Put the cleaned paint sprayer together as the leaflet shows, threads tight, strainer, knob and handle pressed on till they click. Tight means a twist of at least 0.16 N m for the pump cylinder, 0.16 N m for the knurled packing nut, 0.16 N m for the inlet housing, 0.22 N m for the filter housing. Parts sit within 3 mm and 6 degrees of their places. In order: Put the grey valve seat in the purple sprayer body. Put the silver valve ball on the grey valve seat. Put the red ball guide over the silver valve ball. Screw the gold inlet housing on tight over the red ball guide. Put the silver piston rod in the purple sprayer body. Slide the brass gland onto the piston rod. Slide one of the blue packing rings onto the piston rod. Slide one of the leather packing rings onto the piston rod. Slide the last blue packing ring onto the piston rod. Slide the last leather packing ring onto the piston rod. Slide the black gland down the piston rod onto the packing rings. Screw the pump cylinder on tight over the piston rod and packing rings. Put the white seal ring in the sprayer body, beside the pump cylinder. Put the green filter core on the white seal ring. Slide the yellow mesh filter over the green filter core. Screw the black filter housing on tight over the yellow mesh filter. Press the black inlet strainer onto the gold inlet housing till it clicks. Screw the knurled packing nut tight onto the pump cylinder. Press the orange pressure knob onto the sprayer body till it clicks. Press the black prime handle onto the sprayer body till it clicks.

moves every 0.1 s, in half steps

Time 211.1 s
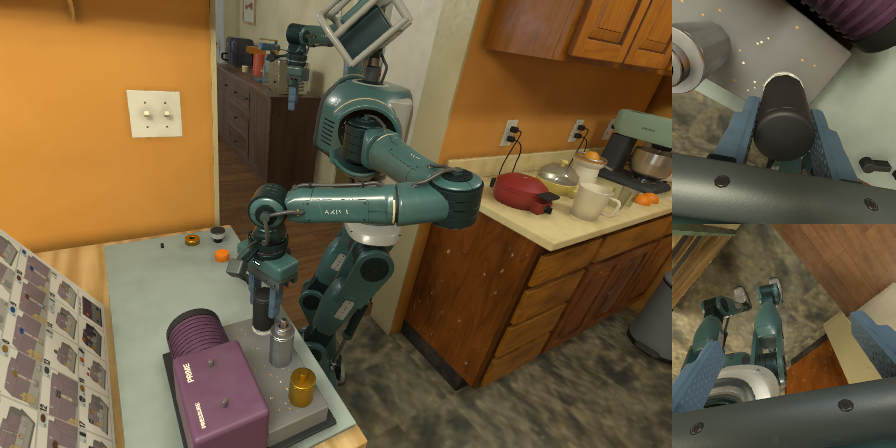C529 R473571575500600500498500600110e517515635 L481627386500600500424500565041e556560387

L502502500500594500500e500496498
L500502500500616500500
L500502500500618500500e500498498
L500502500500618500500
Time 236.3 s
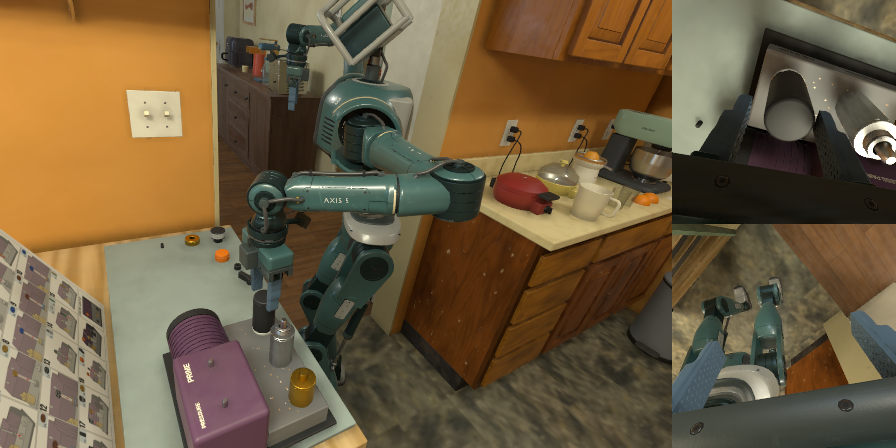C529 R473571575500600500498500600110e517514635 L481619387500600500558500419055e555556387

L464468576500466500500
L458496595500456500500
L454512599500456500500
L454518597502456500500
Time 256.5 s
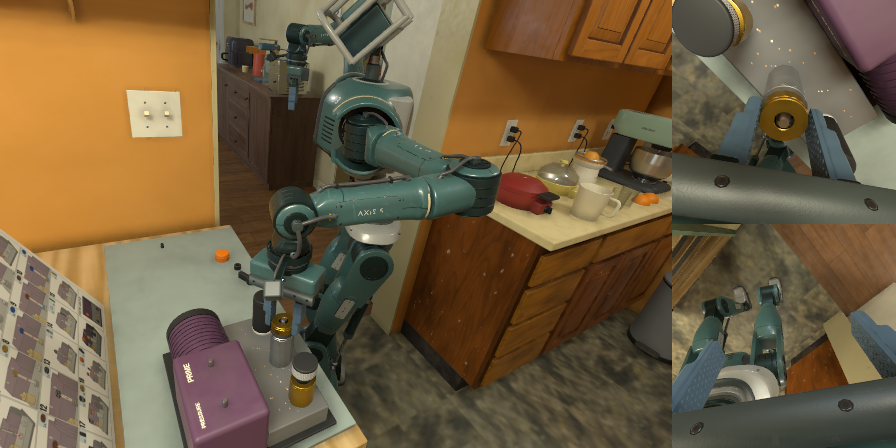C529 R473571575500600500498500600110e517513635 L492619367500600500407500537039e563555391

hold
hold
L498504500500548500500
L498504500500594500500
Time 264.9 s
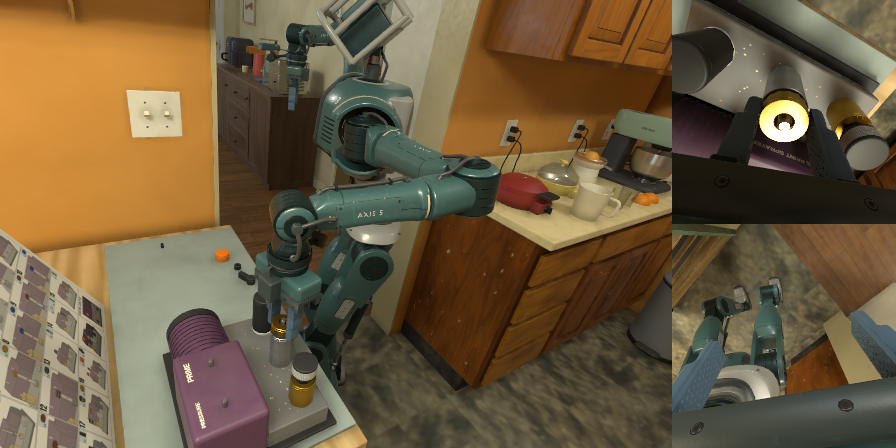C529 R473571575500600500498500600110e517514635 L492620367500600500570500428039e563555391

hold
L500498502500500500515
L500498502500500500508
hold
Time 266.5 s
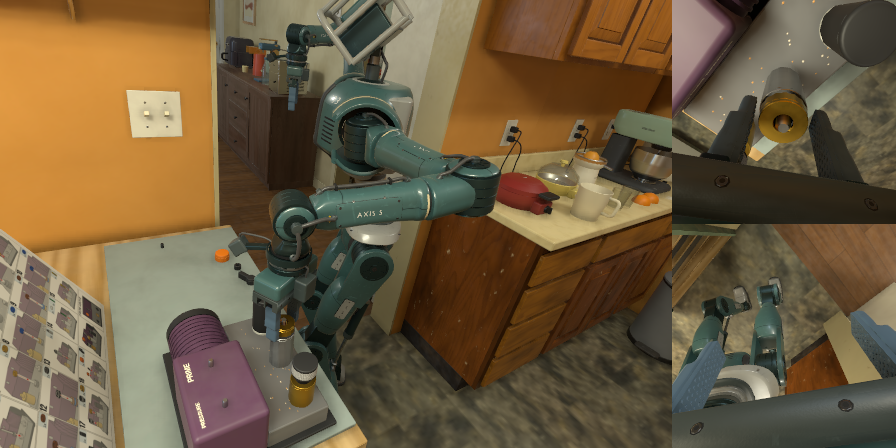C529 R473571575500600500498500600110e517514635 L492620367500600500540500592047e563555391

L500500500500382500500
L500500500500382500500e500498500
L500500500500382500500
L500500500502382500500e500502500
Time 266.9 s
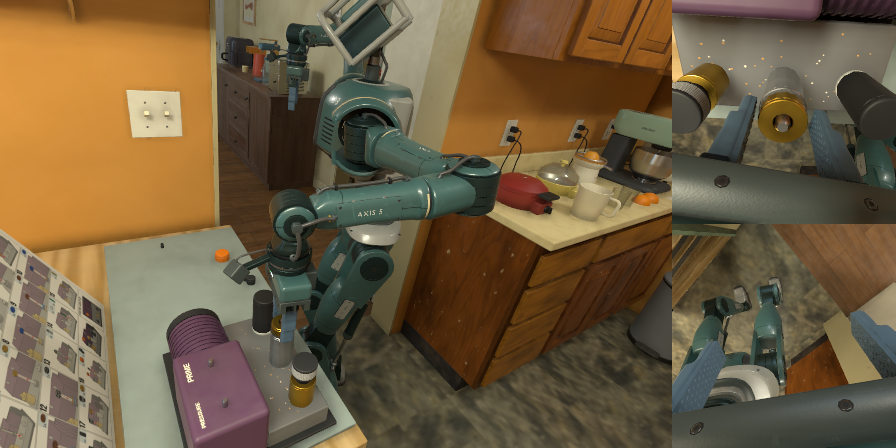C529 R473571575500600500498500600110e517514635 L492620367500600500456500590047e563555391

L500500500502382500500
L500500500500382500500e500502500
L500500500500380500500
L500500500500380500500e502506500
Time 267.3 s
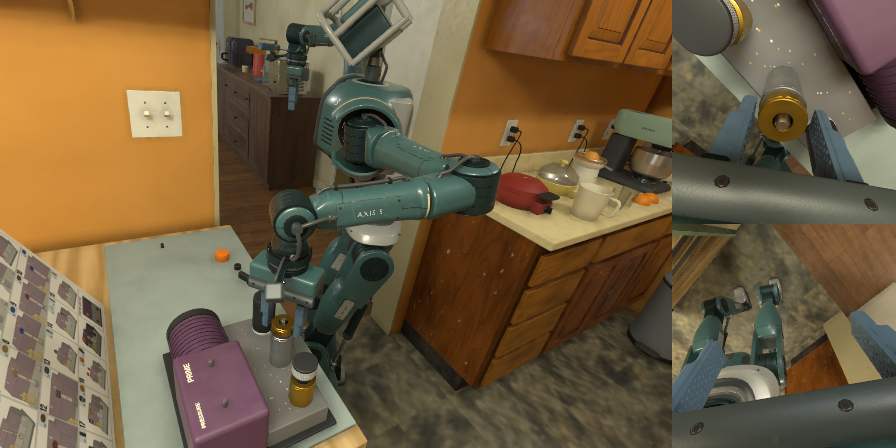C529 R473571575500600500498500600110e517514635 L492620367500600500403500524047e563555391

L500500500500382500500
L500500500500382500500
L500500500500382500500e500500500
L500498500500382500500
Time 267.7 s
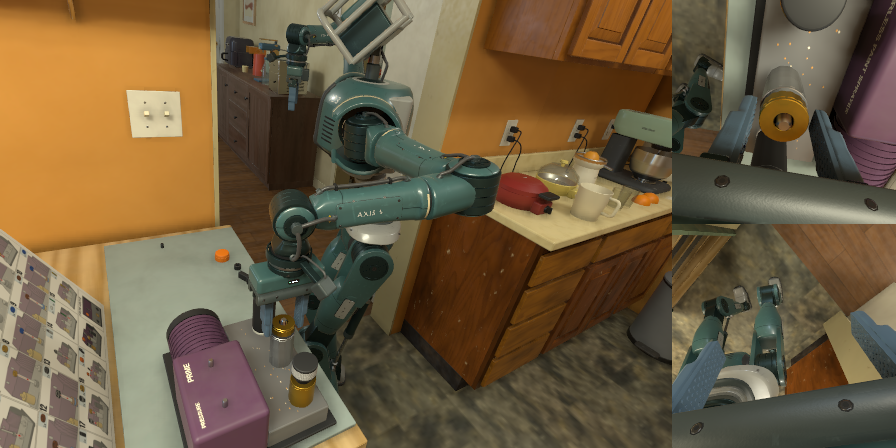C529 R473571575500600500498500600110e517514635 L492620367500600500418500443047e563555391

L500500500500380500500
L500500500500386500500e500500500
L500500500500414500500
L500500500500446500482
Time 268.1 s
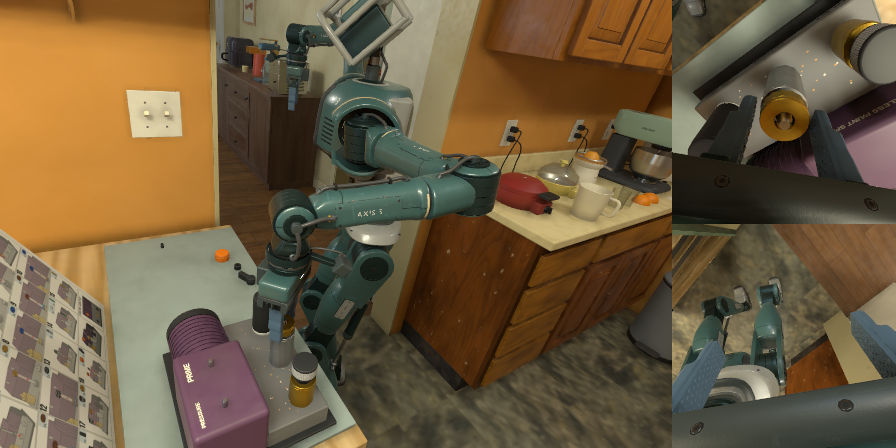C529 R473571575500600500498500600110e517514635 L492620367500600500476500403047e563555391

L500500500500474500500
hold
hold
L500500500500508500500
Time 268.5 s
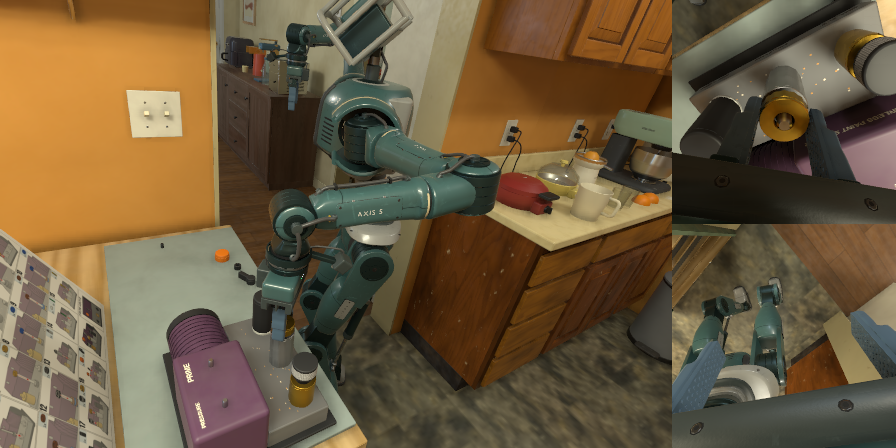C529 R473571575500600500498500600110e517514635 L492620367500600500482500402039e563554391

L500500500500548500500
L500500500500592500500e500502500
L500500500500614500500
L500500500500618500500e500504500
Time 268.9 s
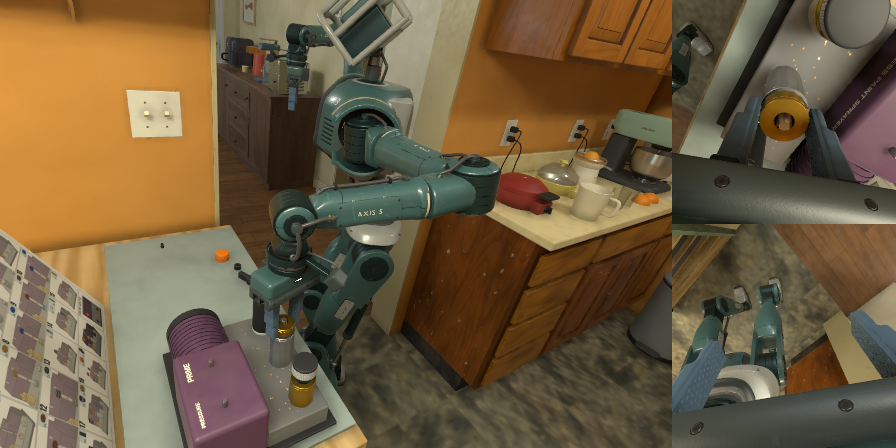C529 R473571575500600500498500600110e517514635 L492620367500600500426500433039e563555391

L500500500500620500500
L500500500500620500500e502506500
L500500500500618500500
L500500500500618500500
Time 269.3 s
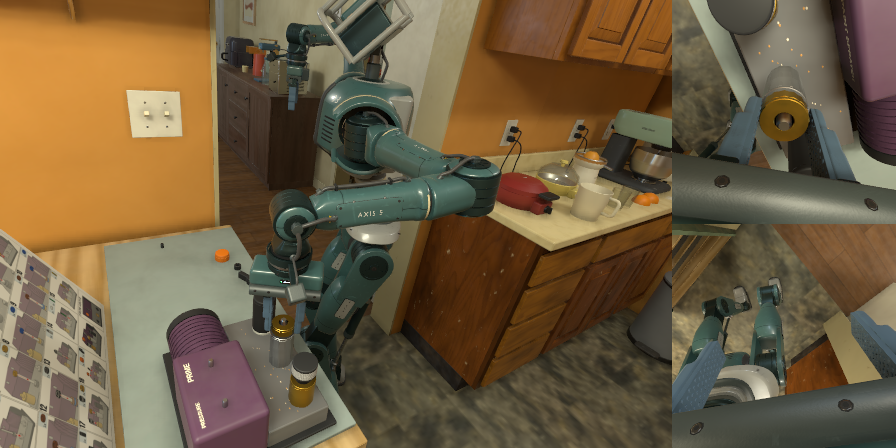C529 R473571575500600500498500600110e517513635 L492620367500600500400500502039e563555391

L498500500500618500500e500502500
L498500500500620500500
L498500500500620500500
L498500500500618500500e500500500
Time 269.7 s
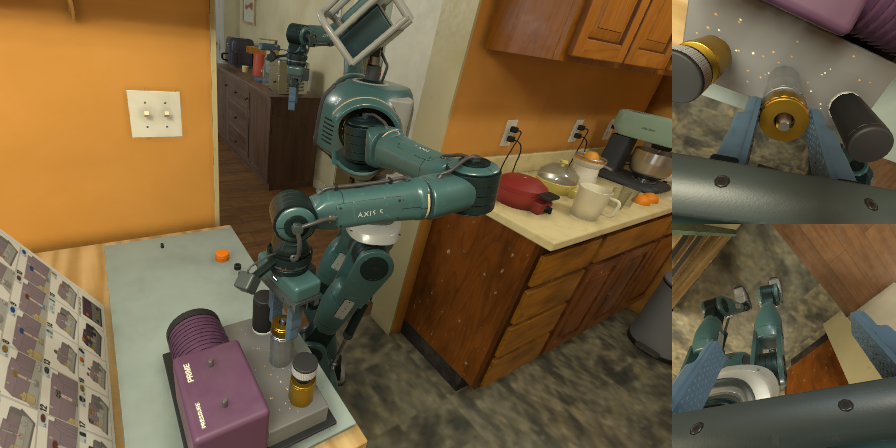C529 R473571575500600500498500600110e517514635 L492620367500600500445500584039e563555391

L498500500500618500500
L498500500500620500500e502508500
L498500500500620500500
L498500500500618500500
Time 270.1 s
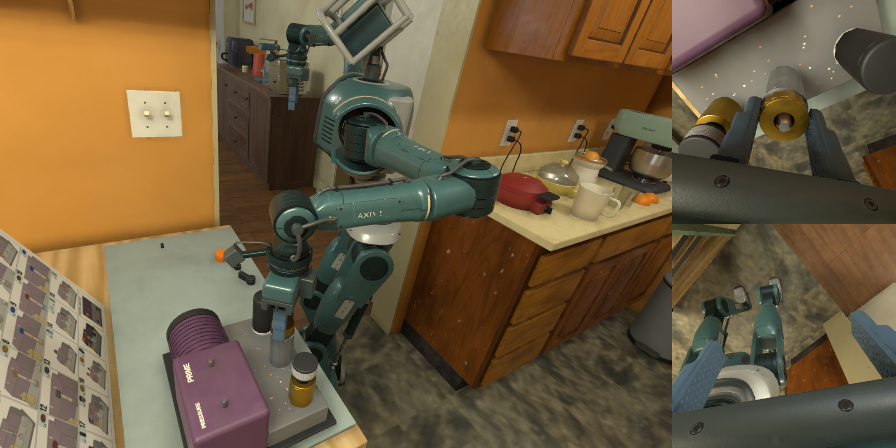C529 R473571575500600500498500600110e517514635 L492620367500600500528500596039e563555391

L498500502500618500500e500500500
L498500502500620500500
L498500502500620500500e500502500
L498500502500618500500
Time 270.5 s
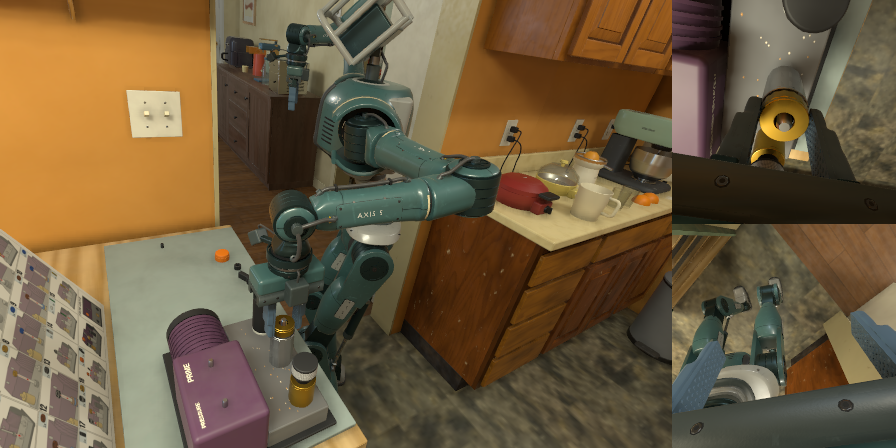C529 R473571575500600500498500600110e517514635 L492620367500600500587500550039e563555391

L498500502500618500500e500502500
L498500502500620500500
L498500502502620500500e502506500
L498500502500614500500
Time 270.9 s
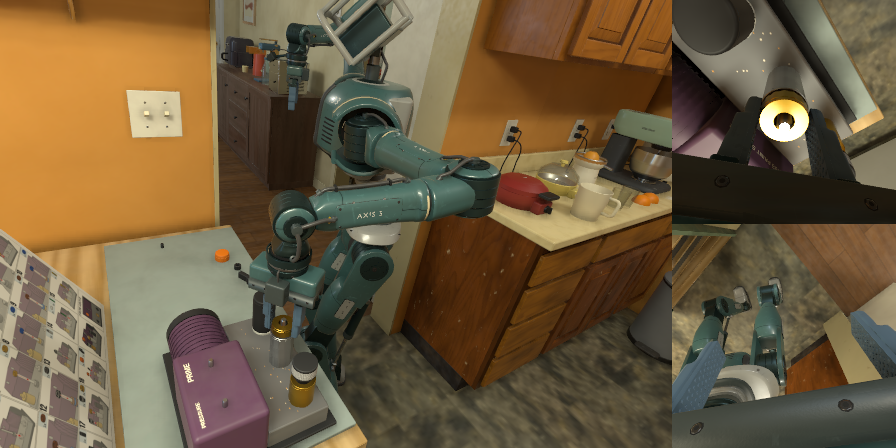C529 R473571575500600500498500600110e517514635 L492621367500600500594500467039e563555391

L498500502500586500500
L500500502500554500500
L500500502500526500500
hold
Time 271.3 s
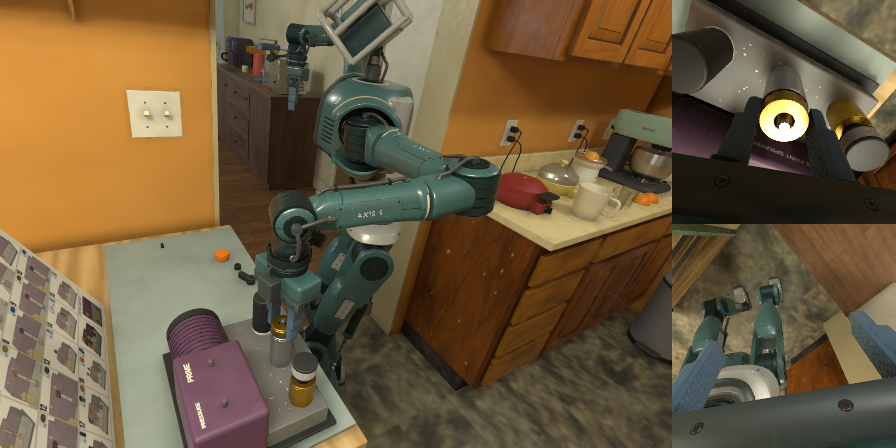C529 R473571575500600500498500600110e517514635 L492621367500600500570500429039e563555391

hold
L500500502500500500514
L500500502500500500509
hold
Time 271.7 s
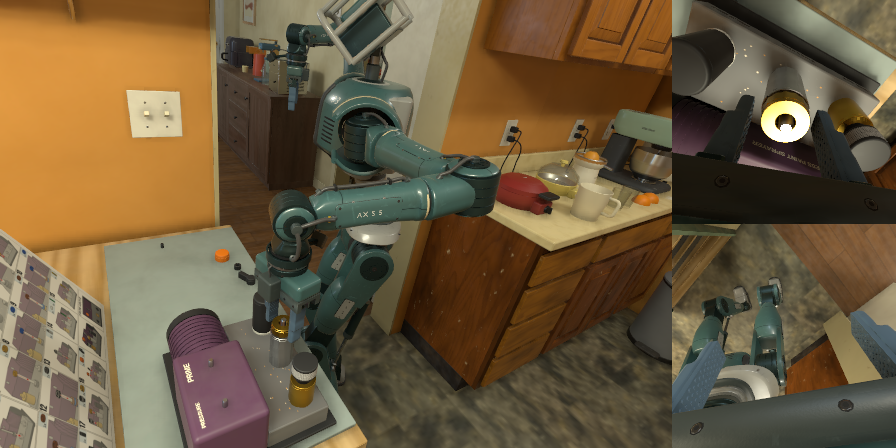C529 R473571575500600500498500600110e517514635 L492621368500600500570500428048e563555391

hold
L500500500500492500500
L500500500500452500500e500504500
L500500500500408500500
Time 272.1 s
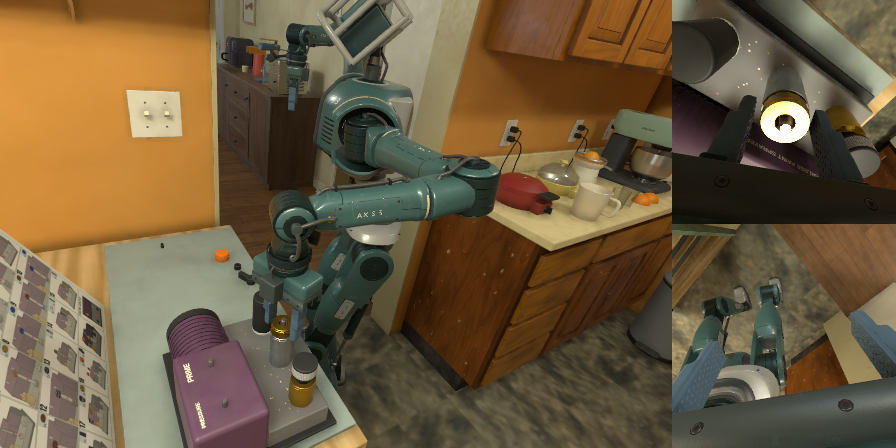C529 R473571575500600500498500600110e517514635 L492621368500600500579500439048e563555391

L500500500500386500500e500502500
L500500500500382500500
L500500500500380500500e500500500
L500500500500380500500
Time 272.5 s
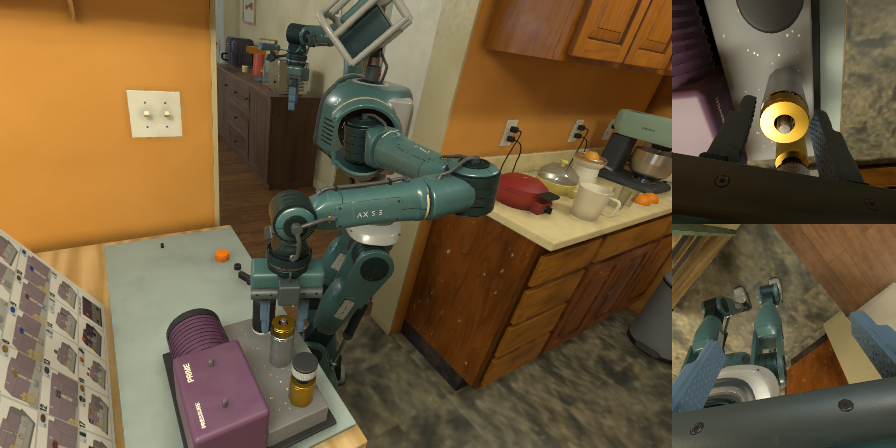C529 R473571575500600500498500600110e517514635 L492621368500600500596500529048e563555391

L500500500502382500500e502506500
L500500500502382500500
L500500498500382500500
L500500500500382498500e500498500
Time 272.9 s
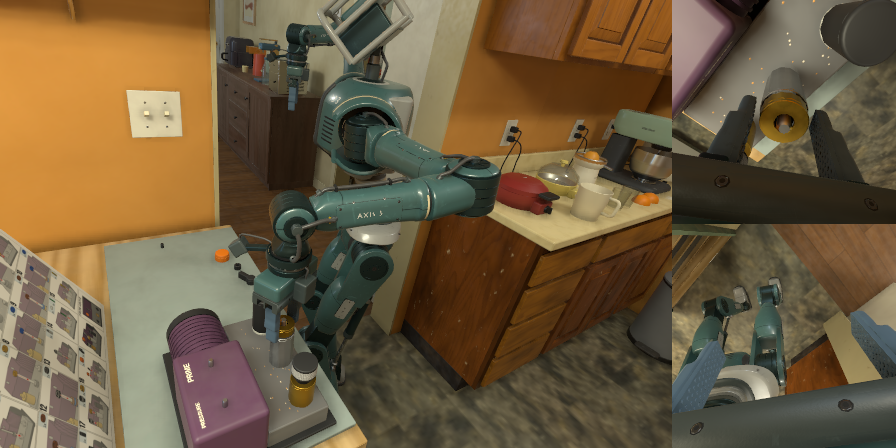C529 R473571575500600500498500600110e517514635 L492621367500600500540500592048e563555391

L500498500500380500500
L500500500500380500500e500502500
L500500500500382500500
L500500500500382500500e500502500
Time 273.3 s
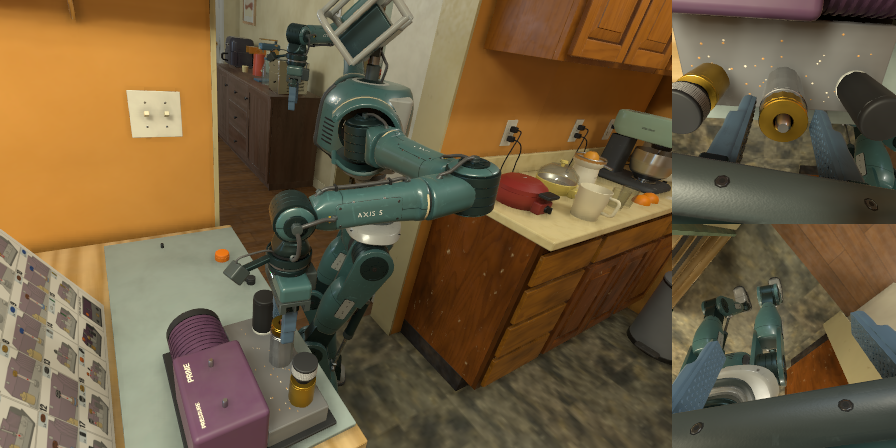C529 R473571575500600500498500600110e517514635 L492620367500600500456500590048e563555391

L500500500500382500500
L500500500500382500500
L500500500500382500500e500498500
L500500500500382500500
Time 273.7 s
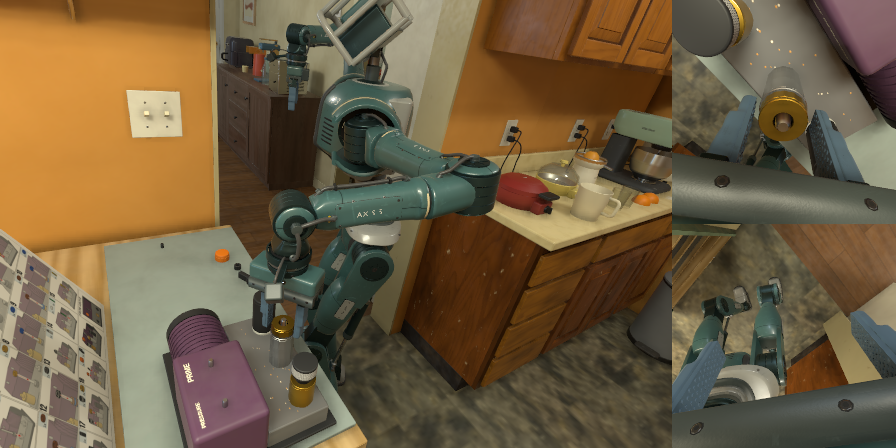C529 R473571575500600500498500600110e517514635 L492620367500600500406500535048e563555391

L500500500500382500500e502506500
L500500500500382500500
L500500500500382500500
L500502500500380500500e500500500
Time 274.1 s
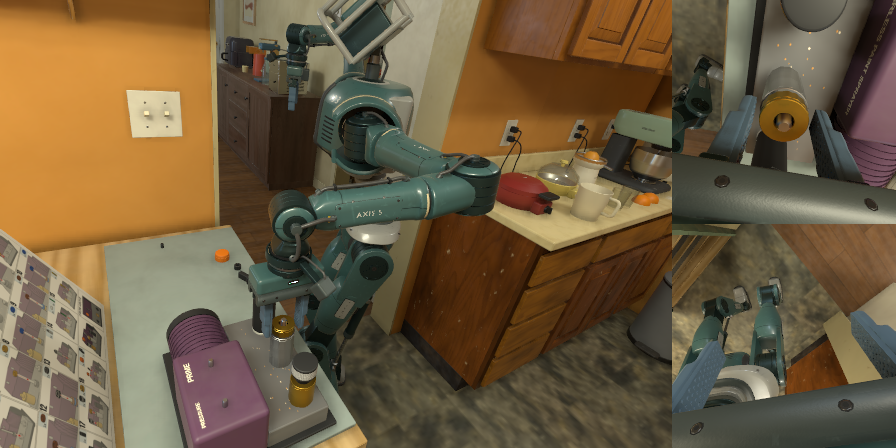C529 R473571575500600500498500600110e517513635 L492620367500600500418500442048e562554390

L500500500500380502500
L500500500500388500500
L500498500500414500500e500502500
L500500500500446500481
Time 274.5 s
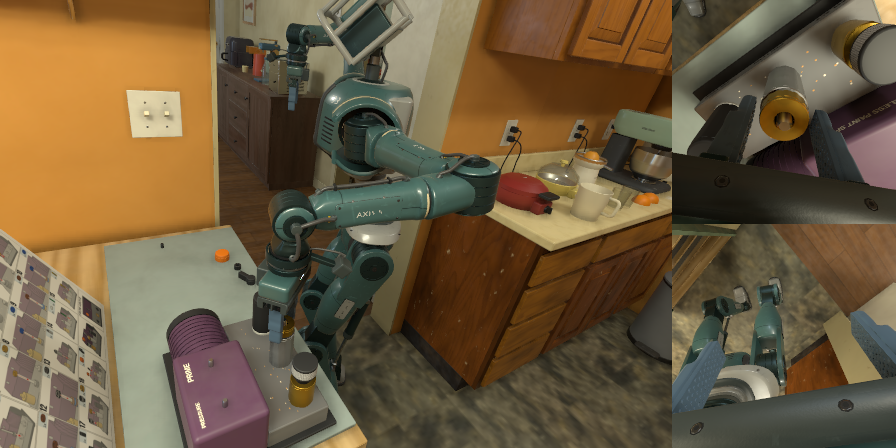C529 R473571575500600500498500600110e517514635 L492620367500600500471500404048e562555391

L500500500500474500500
hold
hold
L500500500500508500500
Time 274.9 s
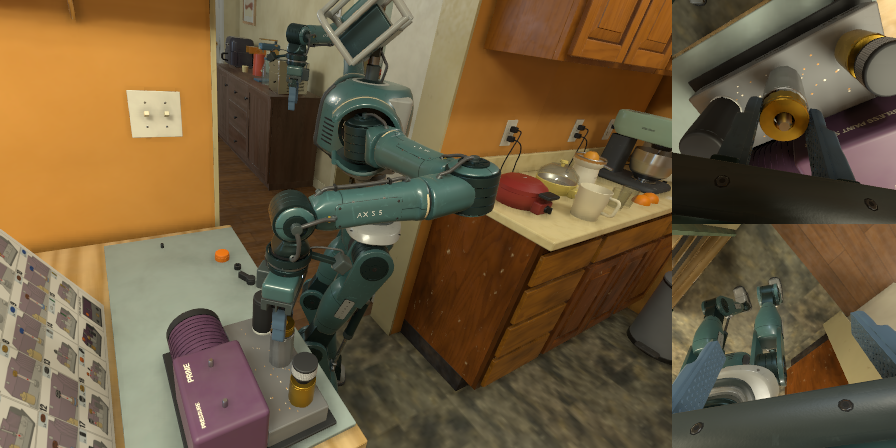C529 R473571575500600500498500600110e517514635 L492620367500600500482500402038e563555391

L500500500500546500500
L500500500500588500500
L500500500500608500500e500504500
L500500500500612500500
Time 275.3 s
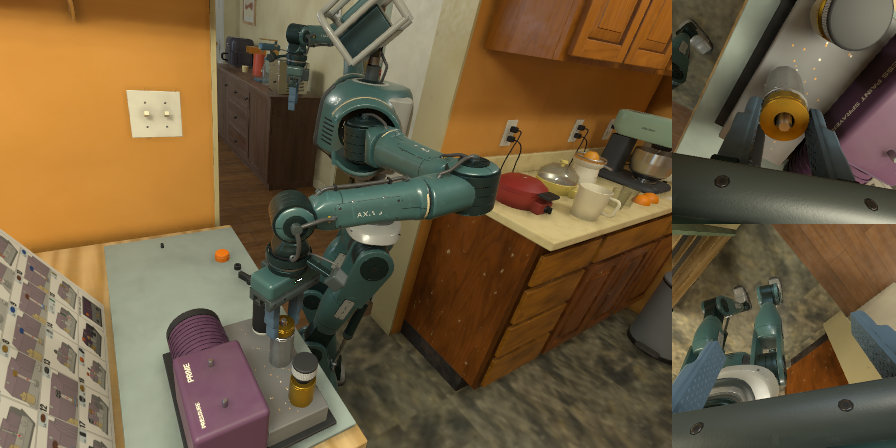C529 R473571575500600500498500600110e517514635 L492621367500600500428500430038e562555391

L500500500500612500500
L500500500500612500500e500502500
L500500500500614500500
L500500500500614500500
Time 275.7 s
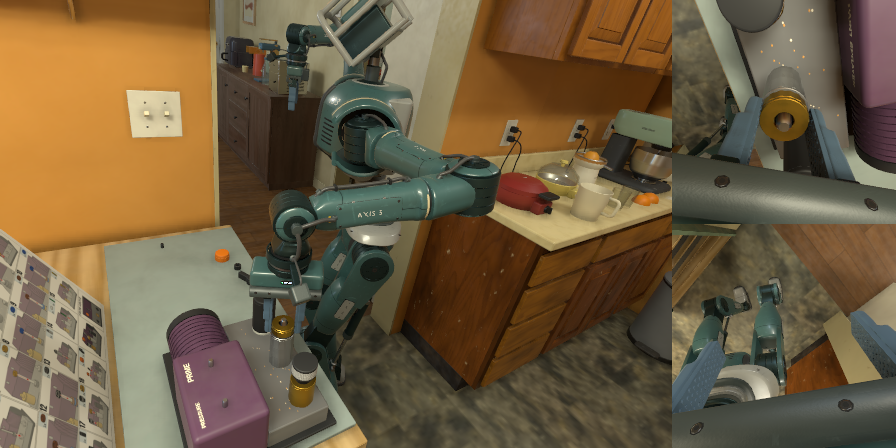C529 R473571575500600500498500600110e517514635 L492621367500600500400500505038e563555391

L498500500500612500500e502504500
L498500500500612500500
L498500500500612500500
L498500500500614500500e500500500
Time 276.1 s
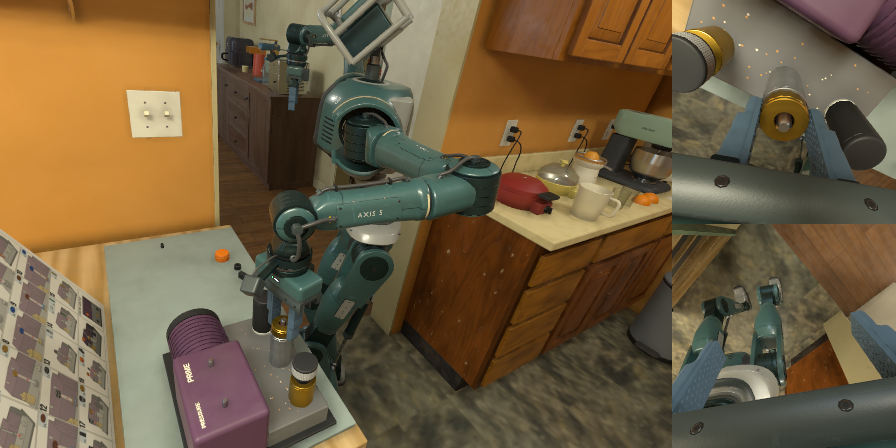C529 R473571575500600500498500600110e517514635 L492621367500600500436500576038e563555391

L498500500500614500500
L498500500500612500500e500502500
L498500500500612500500
L498500500500614500500e502506500
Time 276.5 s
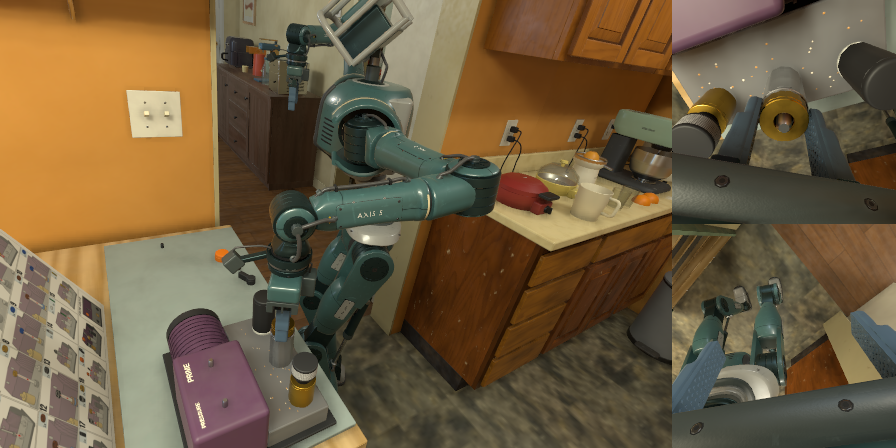C529 R473571575500600500498500600110e517514635 L492621367500600500512500599038e563555391

L498500500500614500500
L498500502500612500500
L498500502500612500500e500502500
L498500502500608500500
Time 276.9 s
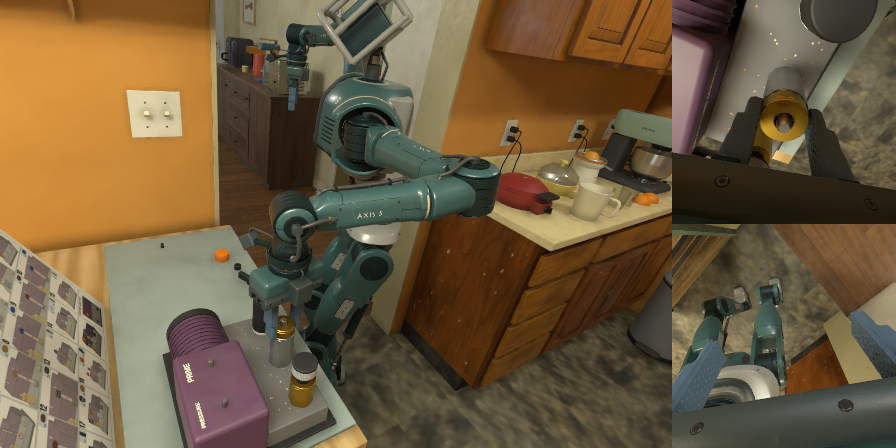C529 R473571575500600500498500600110e517514635 L492621367500600500581500559038e563555391

L498500502500586500500
L498500502502560500500
L498500502502544500500
L498500502500540500500e500504500
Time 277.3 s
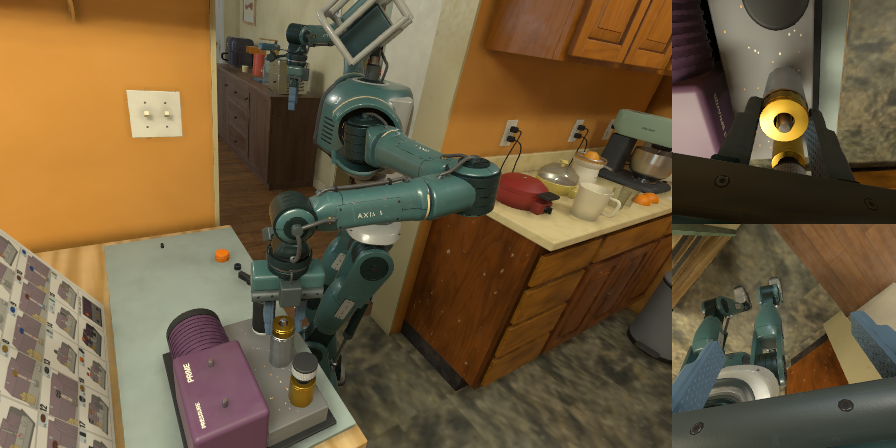C529 R473571575500600500498500600110e517514635 L492621367500600500597500523038e563555391

L498500502500542500500
L498500502500542500500
L498500502500542500500
L498500502500542500500
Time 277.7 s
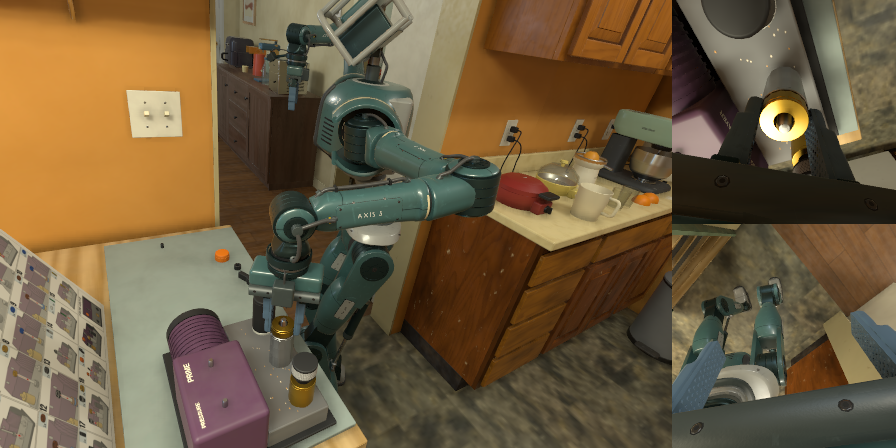C529 R473571575500600500498500600110e517514635 L492621367500600500600500490038e563555391

L498500502500532500500
L498500502500522500500
L500500500500500500500
hold
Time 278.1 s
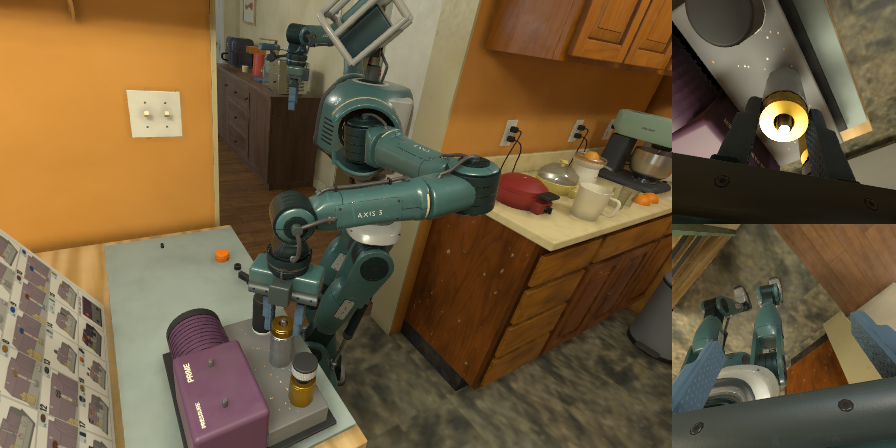C529 R473571575500600500498500600110e517514635 L492621367500600500598500482038e563555391

hold
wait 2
L500500500500510500500
L500500500500522500500
L500500500500532500500
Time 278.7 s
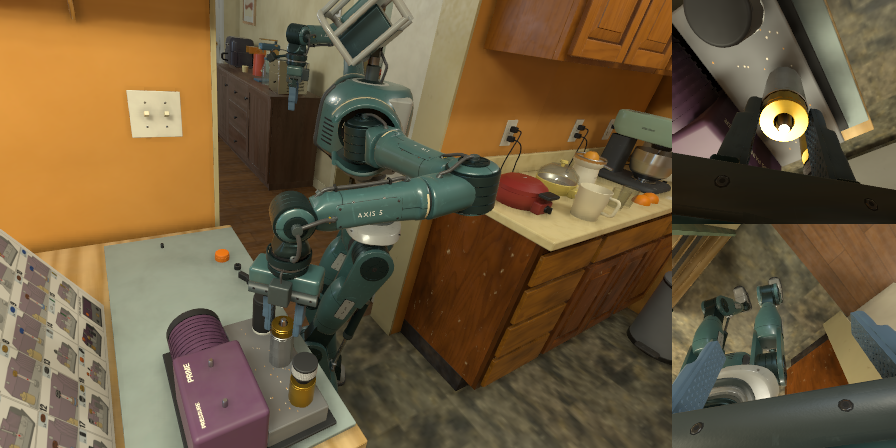C529 R473571575500600500498500600110e517514635 L492621367500600500597500477039e563554391

L500500500500532500500
L500500500500520500500
L500500500500510500500
hold
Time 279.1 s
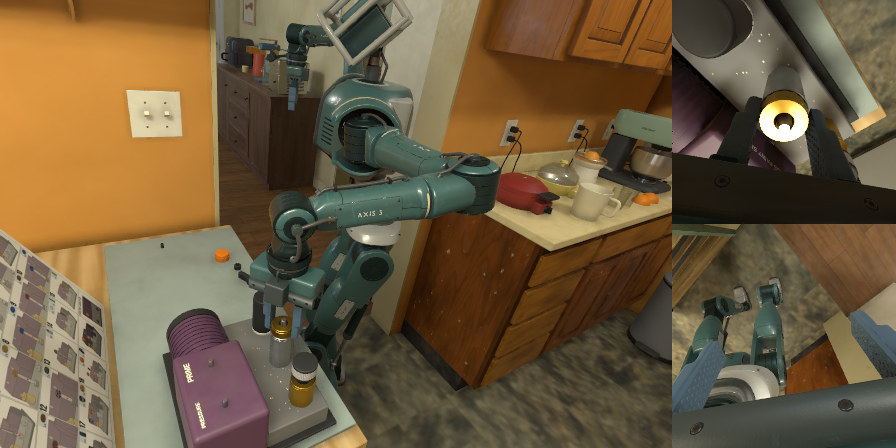C529 R473571575500600500498500600110e517514635 L492621367500600500593500463039e562554391

hold
L500500500500502500514
L500500500500502500512
hold
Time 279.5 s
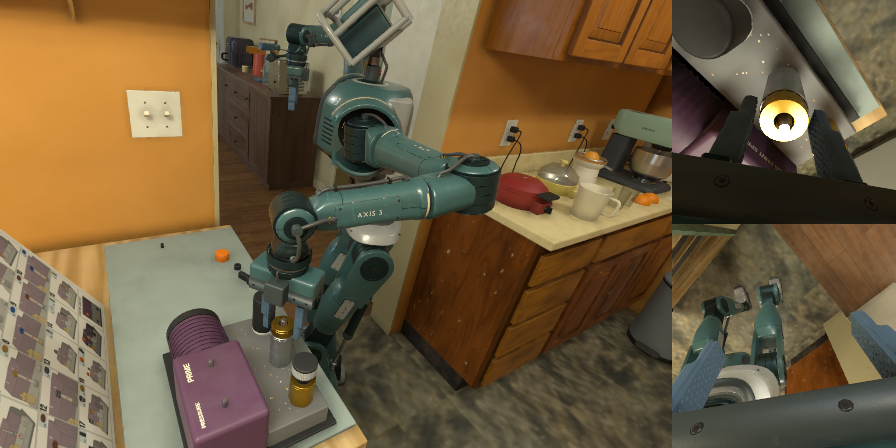C529 R473571575500600500498500600110e517514635 L492621367500600500593500463050e562554391

hold
L500498500
L500486500
L498470504500498500500
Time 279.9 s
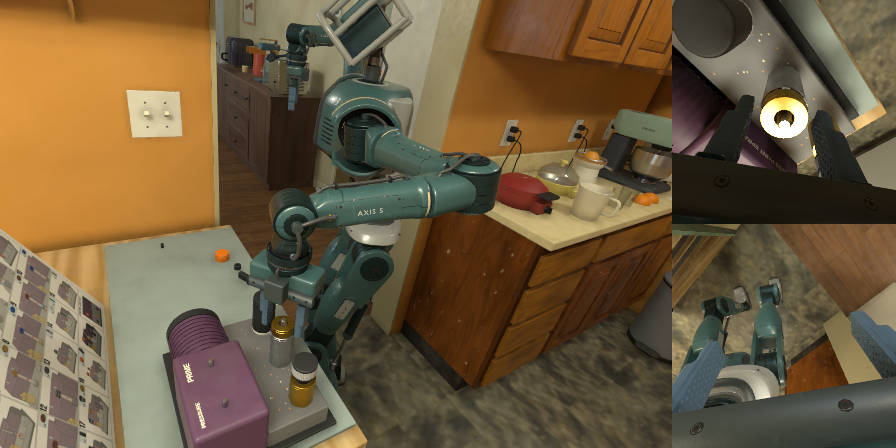C529 R473571575500600500498500600110e517514635 L492619367500600500593500462051e563554391

L488454521500492500500e500500500
L478448542500482500500e494504497
L463470568500470500500e481502490
L455498585500462500500e472504485
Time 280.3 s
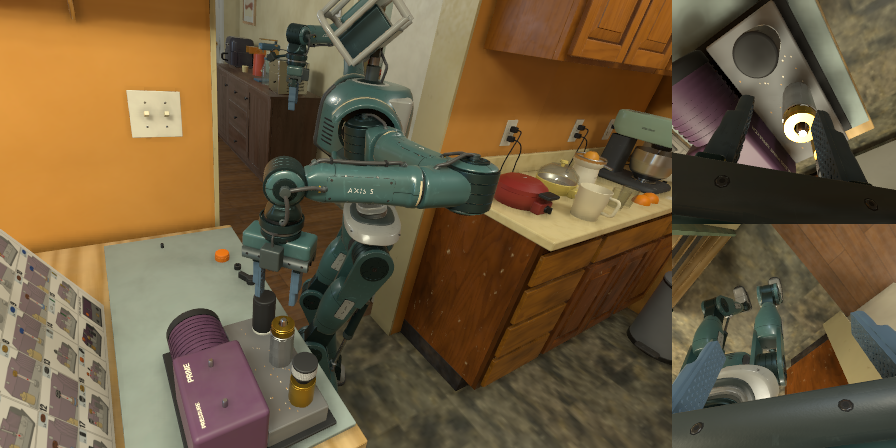C529 R473571575500600500498500600110e517514635 L486611378500600500598500478051e561554390

L449514594500462500500
L449520594502464500500
L451524594502462500500
L451528594502462500500
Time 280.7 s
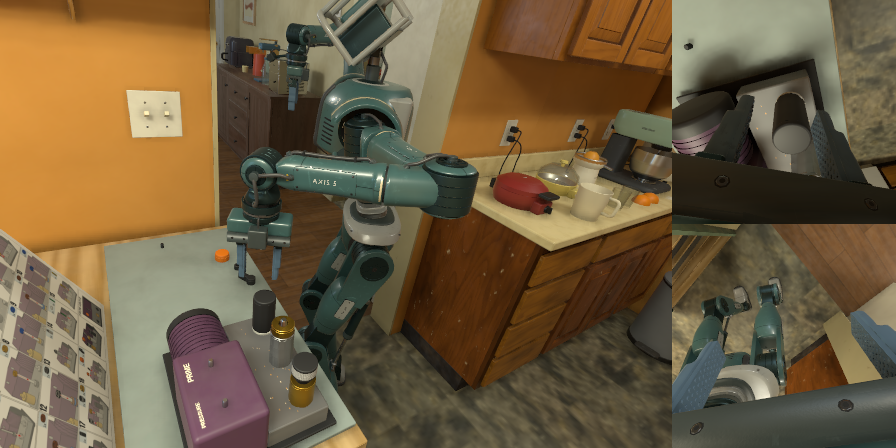C529 R473571575500600500498500600110e517514635 L477615395500600500600500502051e551555385

L451532592500462500500
L451536590500462500500
L453536589500462500500
L453536589502464502500
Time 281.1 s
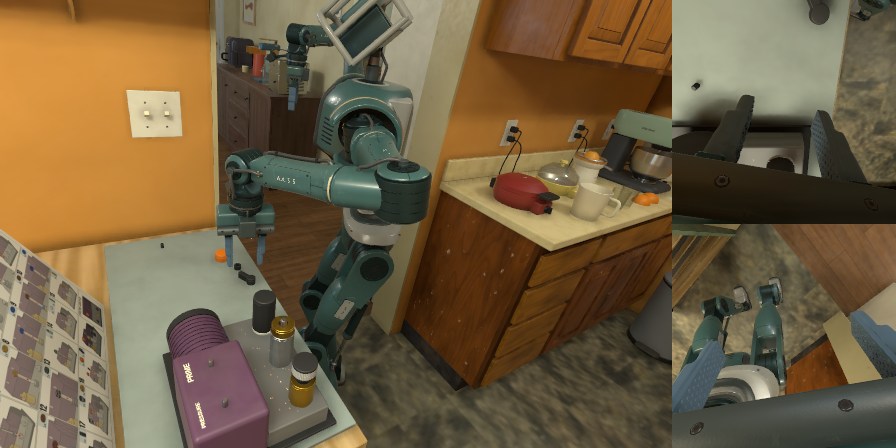C529 R473571575500600500498500600110e517514635 L465623417500600500595500532051e533557381

L453536591502464502500
L453536591500462500500
L453536589500462500500
L451536590500462500500e390528523
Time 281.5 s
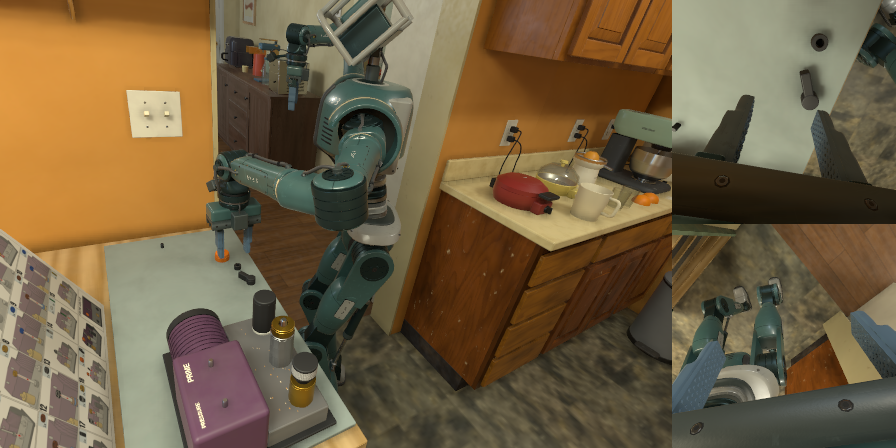C529 R473571575500600500498500600110e517514635 L455631436500600500583500556051e509563381

L453536589500462500500e391524533
L453534585500464502500
L460530577502468502500
L468524564502474500500
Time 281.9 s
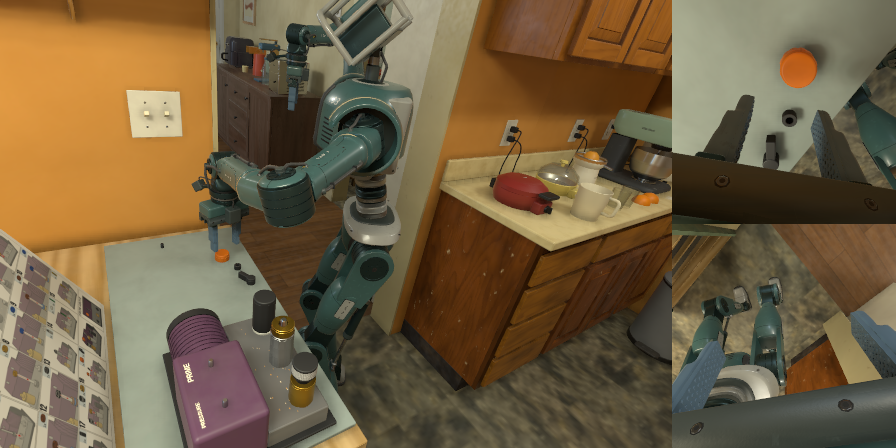C529 R473571575500600500498500600110e517514635 L447637451500600500568500573051e488569390

L476516543500482500500
L487510526500488500500
L493506513
hold
